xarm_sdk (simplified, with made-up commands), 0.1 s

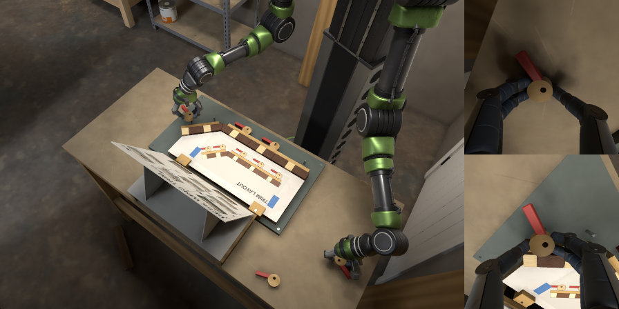R 502 -239 85, 0 0 -100, -95 30 0, 31, tips 0 -25 145, 12 22 145, -12 23 145. L 377 528 20, 0 0 -100, 75 -66 0, 31, tips 0 23 144, 12 -24 146, -12 -25 146. Base. Camera 812 547 1094, -29 -44 -85, -83 56 -1
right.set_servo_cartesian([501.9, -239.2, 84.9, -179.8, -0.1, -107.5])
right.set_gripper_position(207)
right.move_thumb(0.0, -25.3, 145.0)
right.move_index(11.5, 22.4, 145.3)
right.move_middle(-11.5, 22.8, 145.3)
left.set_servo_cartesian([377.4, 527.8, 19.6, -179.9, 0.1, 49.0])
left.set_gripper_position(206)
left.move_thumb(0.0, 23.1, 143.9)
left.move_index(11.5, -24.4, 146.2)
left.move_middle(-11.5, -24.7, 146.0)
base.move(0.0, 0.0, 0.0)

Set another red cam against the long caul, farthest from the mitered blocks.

right.set_servo_cartesian([501.8, -239.2, 85.0, -179.8, -0.1, -107.5])
right.set_gripper_position(107)
right.move_thumb(0.0, -1.3, 136.1)
right.move_index(11.5, 5.3, 139.3)
right.move_middle(-11.5, 2.7, 137.5)
left.set_servo_cartesian([376.4, 527.4, 43.7, -179.9, 0.2, 48.5])
left.set_gripper_position(106)
left.move_thumb(0.0, -1.6, 133.2)
left.move_index(11.5, -1.5, 138.3)
left.move_middle(-11.5, -1.9, 138.1)
base.move(0.0, 0.1, 0.0)
